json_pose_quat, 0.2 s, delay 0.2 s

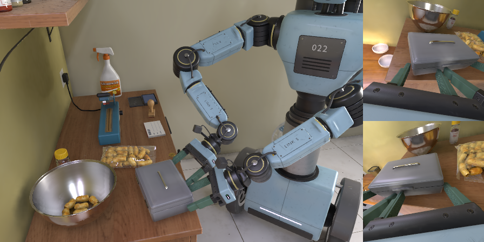R 536 -277 30, 80 -41 -45, -46 -89 -1, 99. L 606 -188 29, 51 -71 -48, -82 -57 -3, 64. Camera 1113 117 613, -73 -48 -49, -55 84 -1
{"right": {"position": [0.536, -0.277, 0.030], "rotation": [0.120, 0.827, -0.203, 0.511], "gripper": 0.099}, "left": {"position": [0.606, -0.188, 0.029], "rotation": [0.225, 0.758, -0.407, 0.457], "gripper": 0.064}}

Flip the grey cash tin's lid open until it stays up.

{"right": {"position": [0.544, -0.264, 0.039], "rotation": [0.030, 0.808, -0.237, 0.539], "gripper": 0.094}, "left": {"position": [0.589, -0.206, 0.029], "rotation": [0.240, 0.751, -0.416, 0.452], "gripper": 0.060}}
